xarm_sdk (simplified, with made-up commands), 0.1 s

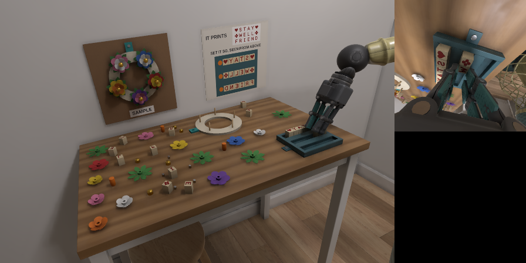R 555 -308 834, 7 49 -87, -99 16 1, 19. Base. Camera 123 391 1235, 77 -44 -46, -53 -84 -9
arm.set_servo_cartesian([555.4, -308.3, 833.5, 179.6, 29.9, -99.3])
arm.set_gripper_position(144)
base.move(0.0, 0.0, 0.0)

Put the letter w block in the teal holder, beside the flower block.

arm.set_servo_cartesian([555.3, -307.9, 833.1, 179.6, 30.0, -99.3])
arm.set_gripper_position(237)
